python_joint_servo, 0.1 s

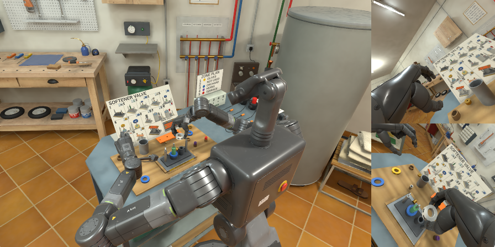R joints 55 19 -49 114 36 -100 41, 454 -24 180, 0 -1 -100, 93 37 0, 37, tips 15 18 124, 24 70 126, 6 70 125, -10 42 56, -22 42 52. L joints 37 63 -56 118 -27 -37 92, 542 235 177, 75 -16 -64, -63 13 -77, 61, tips 15 -8 124, 24 -85 125, 6 -84 125, -10 -40 66, -21 -39 59. Torso joints 346. Base. Camera -308 538 908, 65 -51 -57, -60 -80 3
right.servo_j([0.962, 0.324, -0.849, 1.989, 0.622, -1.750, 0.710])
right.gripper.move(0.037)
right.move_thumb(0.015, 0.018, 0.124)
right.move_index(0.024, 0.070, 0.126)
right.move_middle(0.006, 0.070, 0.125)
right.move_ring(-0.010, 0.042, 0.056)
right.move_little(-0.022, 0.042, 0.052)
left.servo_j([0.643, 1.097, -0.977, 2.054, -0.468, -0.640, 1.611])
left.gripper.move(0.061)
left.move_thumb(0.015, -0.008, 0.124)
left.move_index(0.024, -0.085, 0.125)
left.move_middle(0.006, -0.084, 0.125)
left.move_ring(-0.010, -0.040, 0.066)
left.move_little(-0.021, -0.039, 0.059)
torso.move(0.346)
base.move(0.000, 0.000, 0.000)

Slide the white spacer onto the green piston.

right.servo_j([0.978, 0.245, -0.889, 1.919, 0.582, -1.731, 0.724])
right.gripper.move(0.022)
right.move_thumb(0.017, 0.031, 0.122)
right.move_index(0.023, 0.062, 0.124)
right.move_middle(0.006, 0.065, 0.124)
right.move_ring(-0.010, 0.044, 0.056)
right.move_little(-0.021, 0.042, 0.051)
left.servo_j([0.641, 1.092, -0.977, 2.056, -0.472, -0.651, 1.610])
left.gripper.move(0.062)
left.move_middle(0.006, -0.085, 0.125)
left.move_ring(-0.010, -0.040, 0.065)
